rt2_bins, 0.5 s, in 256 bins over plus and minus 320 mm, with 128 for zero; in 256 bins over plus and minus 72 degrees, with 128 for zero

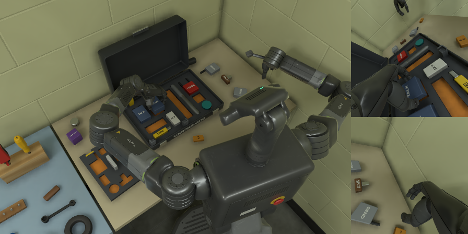R 502 -399 143, -1 0 -100, 77 -64 0, 44, tips 15 17 124, 24 76 125, 7 76 125, -10 40 66, -21 39 59. L 558 117 67, 0 0 -100, -26 96 0, 51, tips 15 -11 124, 23 -77 125, 6 -77 125, -10 -43 56, -22 -42 51. Base. Camera -319 355 1268, 53 -20 -82, -35 -94 0

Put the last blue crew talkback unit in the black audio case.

0 128 128 128 128 128 128 140 128 128 128 128 128 128 128 128 128 128 128 128 128 128 128 128 129 127 128 128 128 159 128 128 128 128 128 128 128 128 128 128 128 128 128 128 128 128 128 128
